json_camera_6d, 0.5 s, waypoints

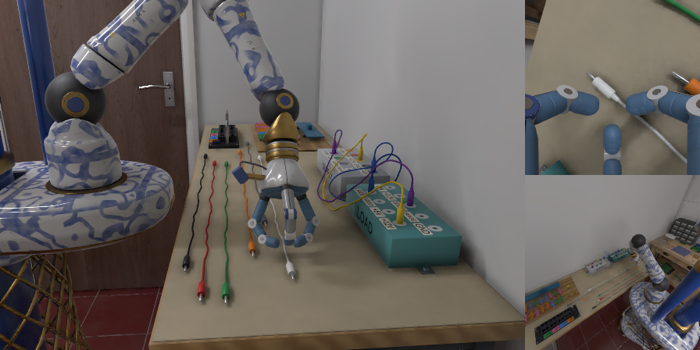R 42 120 706, 4 96 -26, -7 26 96, 28, tips 0 -22 133, 19 11 133, -19 11 133. Base. Camera 1215, 0 -95 -31
{"arm": {"position": [0.042, 0.120, 0.706], "rotation": [-0.997, 0.024, -0.076, -0.067, 0.262, 0.963], "gripper": 0.028, "thumb": [0.000, -0.022, 0.133], "index": [0.019, 0.011, 0.133], "middle": [-0.019, 0.011, 0.133]}, "base": [0.000, 0.000, 0.000]}

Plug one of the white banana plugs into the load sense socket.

{"arm": {"position": [0.045, 0.149, 0.684], "rotation": [-0.997, 0.024, -0.075, -0.066, 0.262, 0.963], "gripper": 0.028, "thumb": [0.000, -0.023, 0.133], "index": [0.019, 0.011, 0.132], "middle": [-0.019, 0.011, 0.133]}, "base": [0.000, 0.000, 0.000]}
